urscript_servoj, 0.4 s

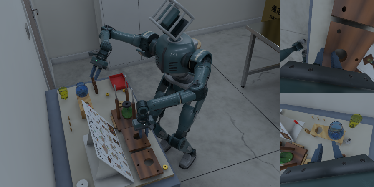R joints 113 72 -99 123 -108 72 54, 492 -300 209, 64 1 -77, 0 -100 -1, 31. L joints 96 30 -104 70 -81 82 99, 571 192 59, 0 0 -100, 87 -50 0, 23. Torso joints 307. Base. Camera 1400 987 1252, -57 -55 -61, -67 74 -5
servoj([1.9803, 1.2632, -1.7230, 2.1405, -1.8813, 1.2581, 0.9345]) # right
rq_move(184) # right
servoj([1.6794, 0.5178, -1.8126, 1.2243, -1.4126, 1.4266, 1.7330]) # left
rq_move(202) # left
set_torso([0.307])
set_base([0.000, 0.000, 0.0000])

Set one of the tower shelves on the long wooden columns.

servoj([1.7057, 0.5220, -1.8005, 1.2284, -1.4004, 1.4557, 1.7329]) # left
rq_move(228) # left
